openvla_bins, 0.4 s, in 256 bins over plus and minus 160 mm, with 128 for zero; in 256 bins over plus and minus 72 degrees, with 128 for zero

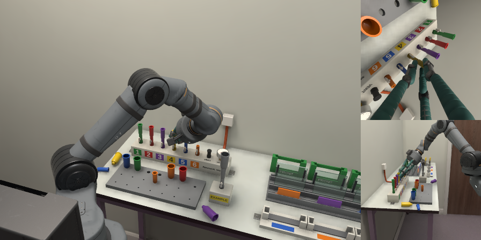R -18 65 1288, -35 22 91, -91 -30 -27, 19. Base. Camera 1641, 2 -87 -50

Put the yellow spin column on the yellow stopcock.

128 135 133 128 128 128 17 128 128 128
